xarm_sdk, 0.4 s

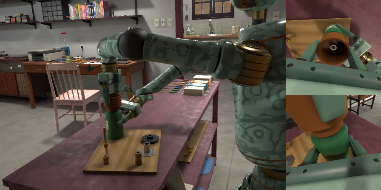R 618 195 85, 19 92 -33, 98 -20 -1, 69. L 619 193 181, 0 0 -100, 16 -99 0, 71. Base. Camera -24 963 476, 52 -81 -27, -85 -52 -5
right.set_servo_cartesian([618.4, 194.7, 84.7, -178.5, -70.5, 76.8])
right.set_gripper_position(536)
left.set_servo_cartesian([619.4, 192.6, 181.2, -179.8, -0.2, 9.4])
left.set_gripper_position(550)
base.move(0.0, 0.0, 0.0)

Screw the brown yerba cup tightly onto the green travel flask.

right.set_servo_cartesian([618.9, 194.8, 83.6, -178.2, -70.3, 76.3])
right.set_gripper_position(495)
left.set_servo_cartesian([619.1, 192.6, 179.5, -179.7, 0.3, 9.3])
left.set_gripper_position(635)
base.move(-0.1, 0.0, 0.0)
